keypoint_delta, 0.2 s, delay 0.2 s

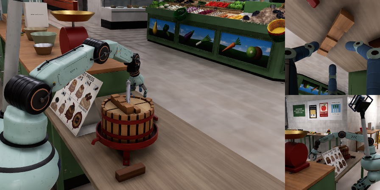R 8 611 1571, 22 94 28, -78 0 62, 61, tips 0 -39 146, 33 19 146, -34 20 147. Base. Camera 701, 2 37 93, 100 -4 0

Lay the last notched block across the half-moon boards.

R499508500504499497497499502t500501500i499500500m500500500
